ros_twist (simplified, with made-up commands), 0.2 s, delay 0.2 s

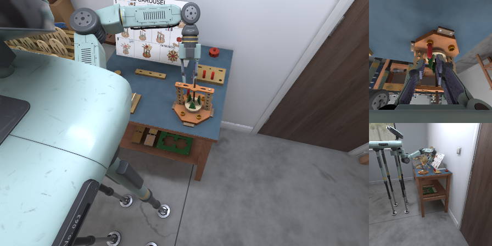R 547 -217 957, -55 -14 -83, 26 -97 -1, 26. Base. Camera 11 -328 1541, 50 12 -86, 24 -97 0

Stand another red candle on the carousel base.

twist: {linear: {x: 0.196, y: -0.128, z: -0.010}, angular: {x: -0.01, y: -0.08, z: 0.00}}
gripper: {position: 0.026}
cmd_vel: {linear: {x: 0.000, y: 0.000}, angular: {z: 0.00}}
